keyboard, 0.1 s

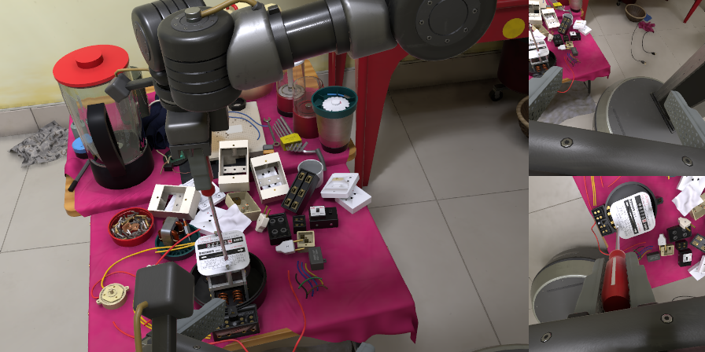R -126 509 593, 0 100 0, -5 0 100, 20. L -18 379 250, 39 49 78, 91 -5 -42, 110. Camera 808, -6 66 75, 100 9 0

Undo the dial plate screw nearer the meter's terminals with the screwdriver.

R> x20
